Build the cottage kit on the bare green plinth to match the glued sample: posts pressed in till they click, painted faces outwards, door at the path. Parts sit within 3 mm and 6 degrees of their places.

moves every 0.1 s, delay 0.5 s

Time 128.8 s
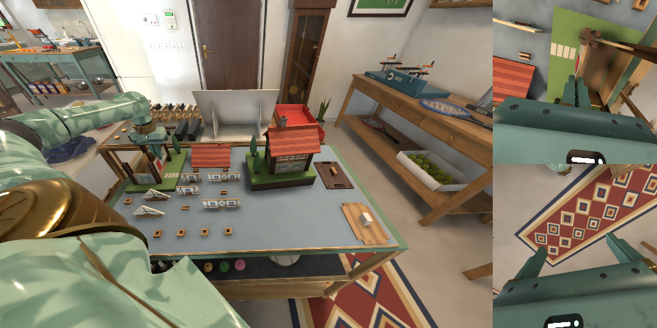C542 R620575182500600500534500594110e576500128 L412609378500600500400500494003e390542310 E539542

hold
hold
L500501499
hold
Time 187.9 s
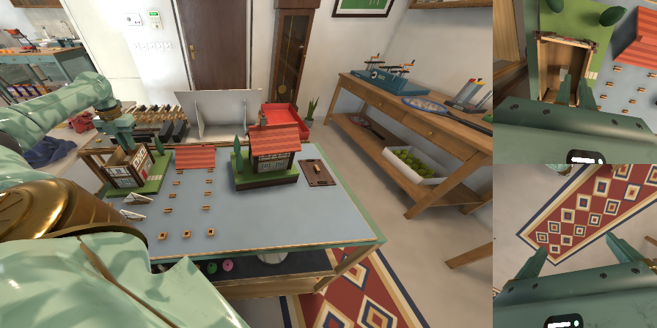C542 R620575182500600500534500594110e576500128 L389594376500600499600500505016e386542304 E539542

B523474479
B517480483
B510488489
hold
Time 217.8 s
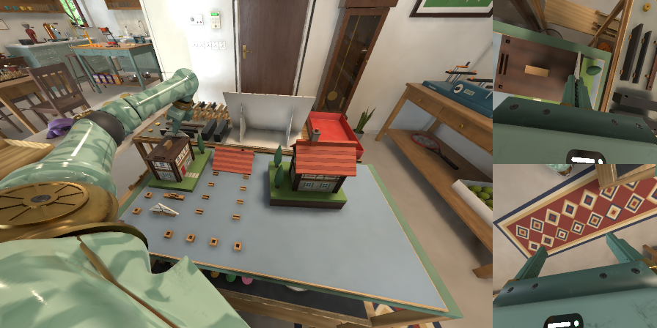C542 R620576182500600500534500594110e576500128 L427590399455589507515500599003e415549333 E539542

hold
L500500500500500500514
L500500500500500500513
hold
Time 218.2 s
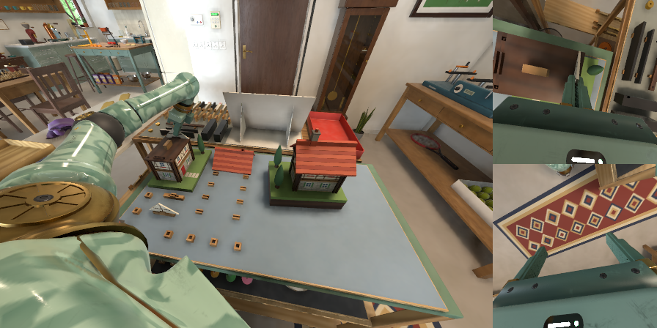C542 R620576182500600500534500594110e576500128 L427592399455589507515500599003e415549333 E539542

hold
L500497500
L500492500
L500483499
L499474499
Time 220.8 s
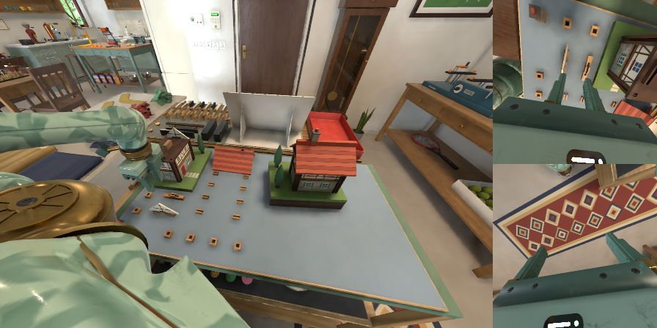C542 R620576182500600500534500594110e576500128 L428602333496600501517499599033e379528285 E539542

hold
L500504499
L501509498499500500493
L501516498
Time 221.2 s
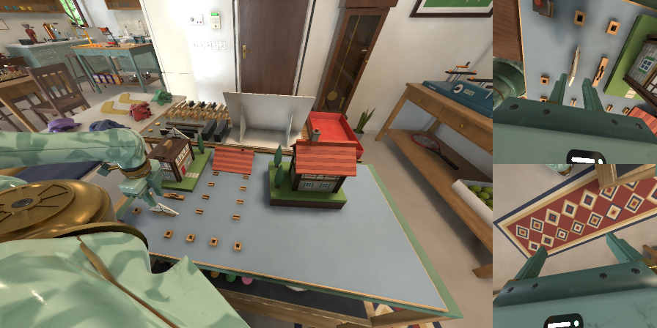C542 R620576182500600500534500594110e576500128 L428611328500600500517500599030e378530282 E539542

L501521499500500500497
L501518499500500500500
L500512499
L500506500
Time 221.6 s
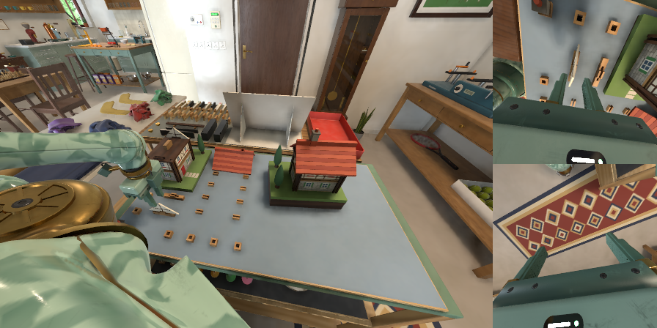C542 R620576182500600500534500594110e576500128 L428612328500600500517500599030e378531283 E539542

Le499505498
hold
hold
hold
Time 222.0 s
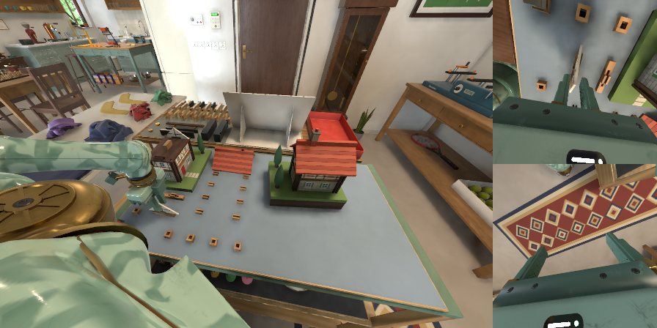C542 R620576182500600500534500594110e576500128 L429619327500600499517501599020e379532287 E539542

L499500499500500500480
hold
L500499500
hold
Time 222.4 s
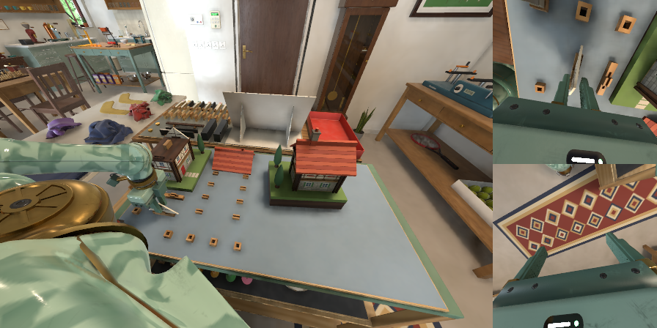C542 R620575182500600500534500594110e576500128 L429621327500600499516501599020e379533287 E539542

hold
L500496500
L500491500
L500484500
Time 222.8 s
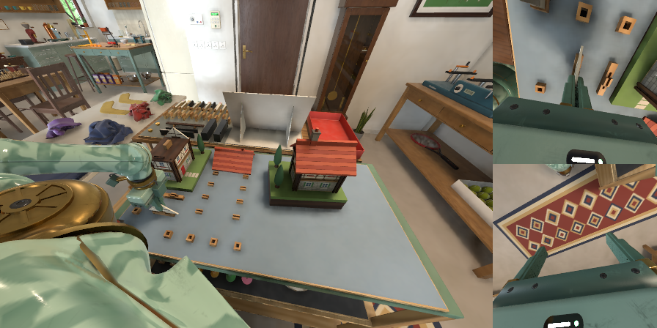C542 R620575182500600500534500594110e576500128 L429621327500600499516501599003e379533286 E539542

L500480500
L500483499
L500489499
L499494500
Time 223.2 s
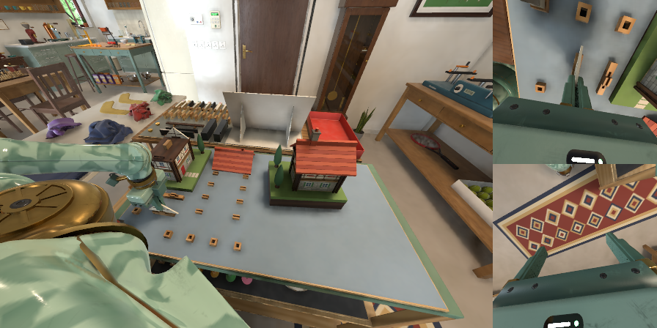C542 R620575182500600500534500594110e576500128 L429620327500600499517501599003e379533286 E539542

hold
hold
hold
L500494500
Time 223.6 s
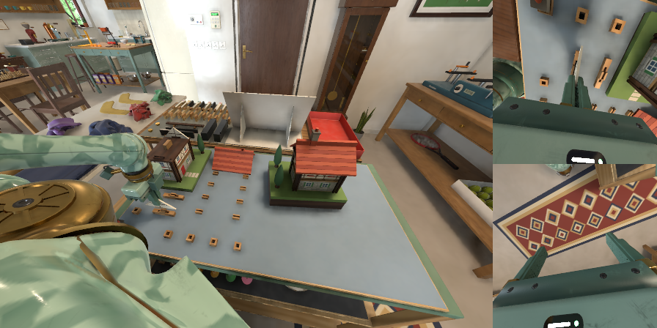C542 R620575182500600500534500594110e576500128 L429613327500600500517500599003e378530284 E539542

L500486501
L500474503e499496494
L499465507e499494494
L496460517e501492500
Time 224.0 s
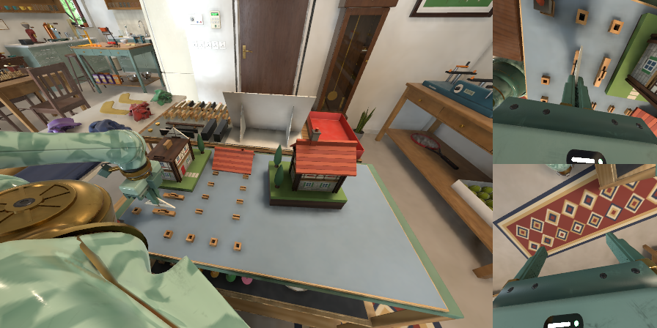C542 R620575182500600500534500594110e576500128 L429611327500600499516501599003e378530283 E539542

L494460527500499500500e503493509
L492466538e505497519
L490475546e507501527
L490483549e509505531
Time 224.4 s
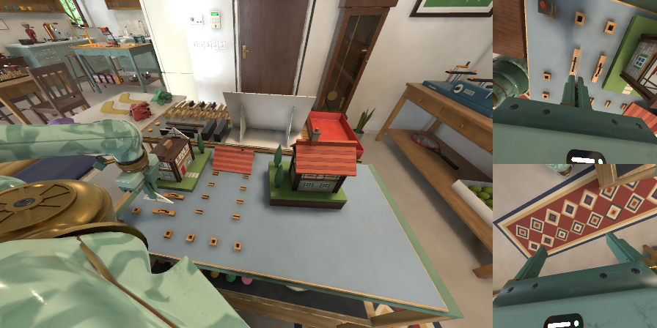C542 R620576182500600500534500594110e576500128 L429603328500600500517500599003e378529281 E539542

L490488549501499500500
L491491543
L492495533
L495502520
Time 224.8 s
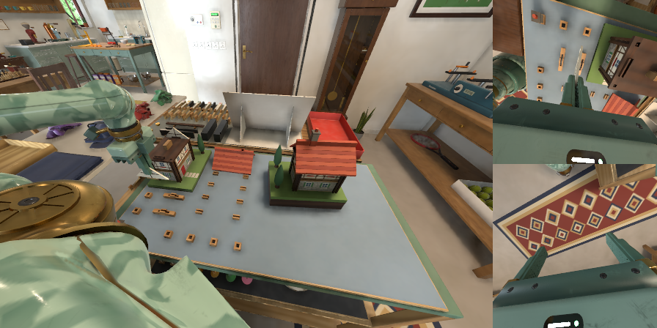C542 R620576182500600500534500594110e576500128 L426588342500600499516500599003e379526285 E539542

L498507510
L499506504
hold
hold
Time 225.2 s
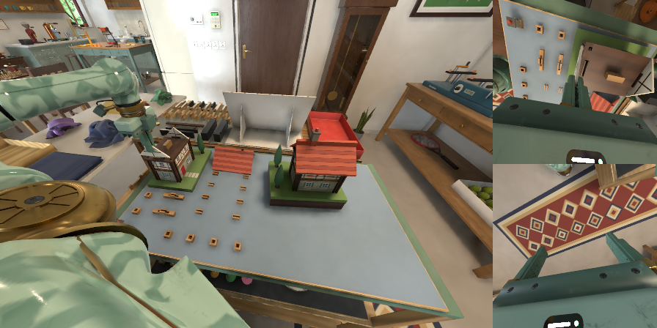C542 R620575182500600500534500594110e576500128 L422583360501600499515500599003e383528297 E539542

hold
L501502499500499501500
L502504499499499501500
L502505499
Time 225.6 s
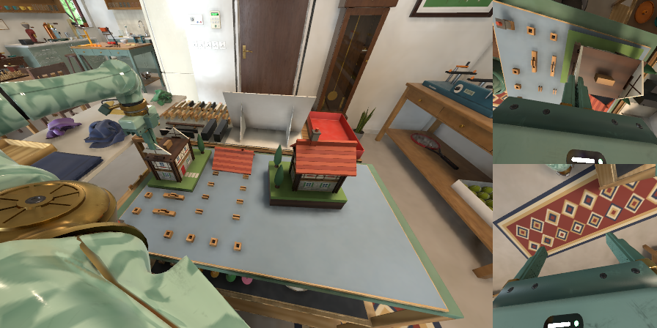C542 R620575182500600500534500594110e576500128 L420585365500600500515500599003e385530301 E539542

L501505499
L500505499
L500505500
L500505500
L500506500
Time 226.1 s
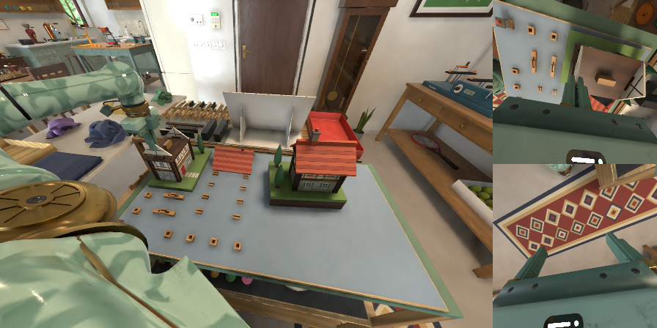C542 R620576182500600500534500594110e576500128 L421586364499600499514501599003e385530302 E539542

L499505500
L500503500
L500502500
hold
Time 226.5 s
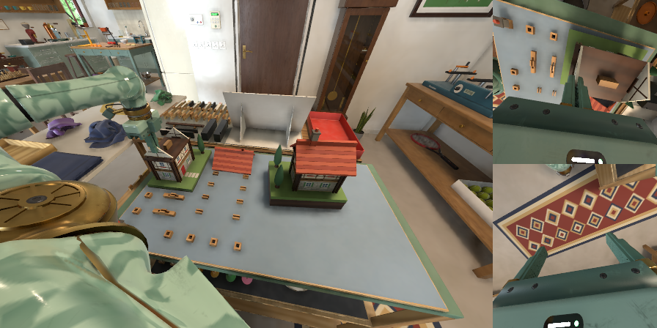C542 R620576182500600500534500594110e576500128 L421588364499600499514501599003e385530302 E539542

hold
L500500500500500501514
L500500500500500501513
hold
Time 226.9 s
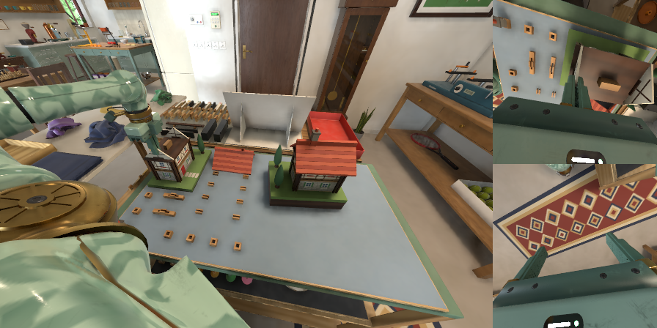C542 R620575182500600500534500594110e576500128 L421590364500600499514501599003e385530302 E539542

hold
L499497499
L499492499
L500483500
L501474500
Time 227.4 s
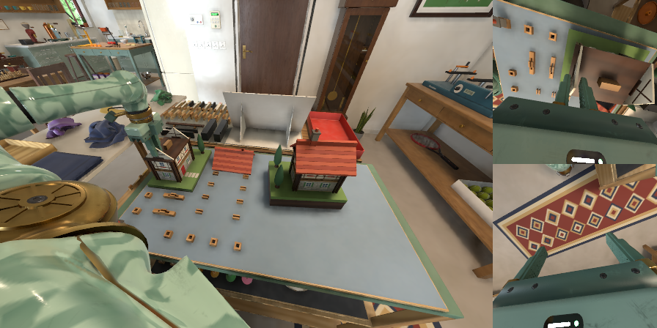C542 R620576182500600500534500594110e576500128 L421591364499600499514501599017e385530302 E539542

L506473503500501500504e503502506
L513481506
L523493512
L532506516
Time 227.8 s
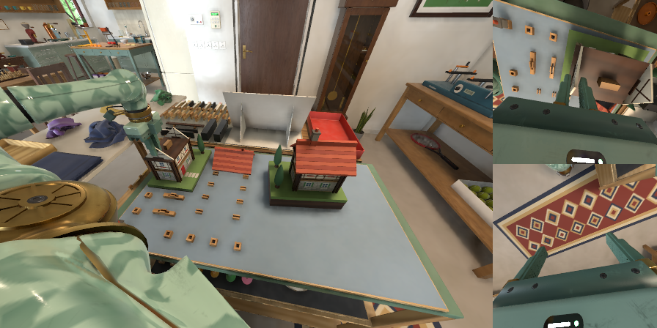C542 R620575182500600500534500594110e576500128 L421589364499600499514501599016e385530302 E539542

L538514519500500499503
L542517520
L543517521501501500503
L543517521
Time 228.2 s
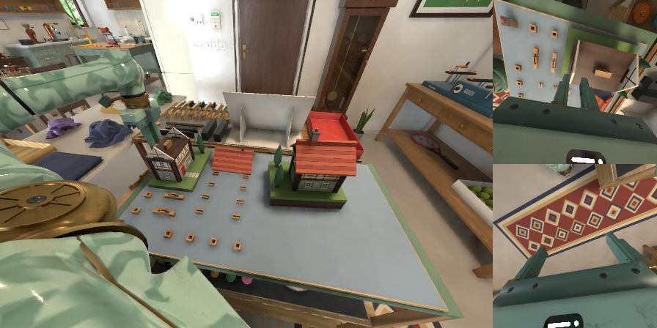C542 R620576182500600500534500594110e576500128 L424579366499600500515500599020e387530304 E539542

L544517521501501500503
L543517521
L543518522501500499504
L542517521e539513521
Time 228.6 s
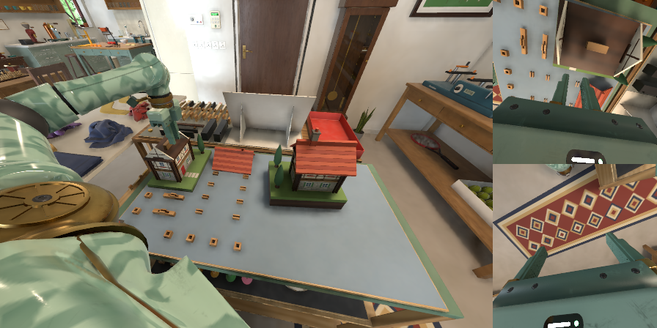C542 R620575182500600500534500594110e576500128 L439584373500600499515501599023e395537317 E539542

L543517521501501500503
L543517522501501500500
L540517520
L534515517
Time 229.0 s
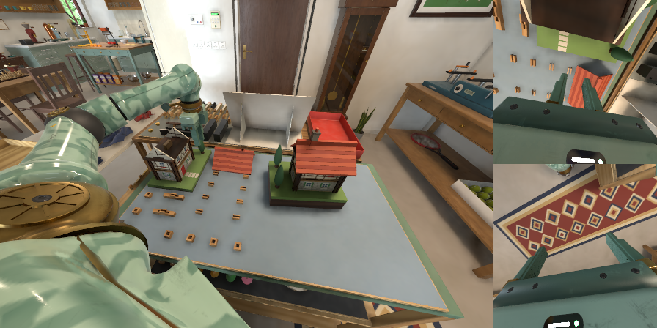C542 R620575182500600500534500594110e576500128 L458591383499600499516501599029e410546330 E539542

L523513511
L511512506
L503509503501501500505
hold
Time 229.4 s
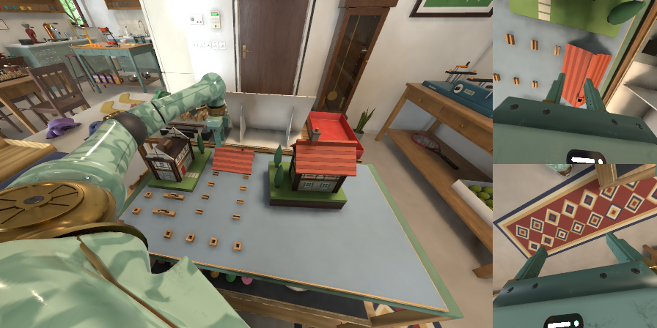C542 R620575182500600500534500594110e576500128 L476599392500600499517501599036e429552338 E539542

L500500500501500500496
hold
hold
hold
